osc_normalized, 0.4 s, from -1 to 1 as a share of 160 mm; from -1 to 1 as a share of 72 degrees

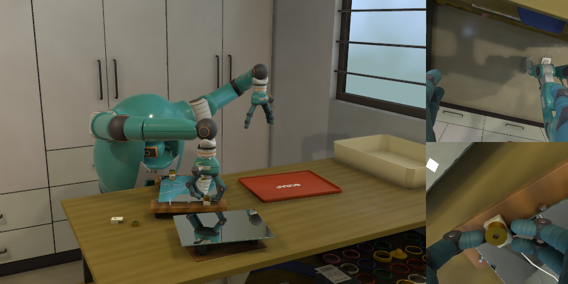R 656 -140 62, 1 -1 -100, -89 -45 -1, 30, tips 0 -24 130, 12 23 130, -12 23 131. L 270 450 171, -1 0 -100, 0 -100 0, 126, tips 0 75 145, 12 -74 147, -12 -74 147. Base. Camera 1816 -1011 640, -76 59 -26, 61 79 0

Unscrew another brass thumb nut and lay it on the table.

[-0.002, 0.001, -0.005, 0.004, 0.000, -0.657, 0.53, 0.000, 0.000, 0.000, 0.000, 0.000, 0.000, 0.000, 0.000, 0.000, 0.000, 0.000, 0.000, 0.000, 0.000, 0.000, -1.00, 0.000, 0.000, 0.000, 0.000, 0.000, 0.000, 0.000, 0.000, 0.000, 0.000, 0.000, 0.000]
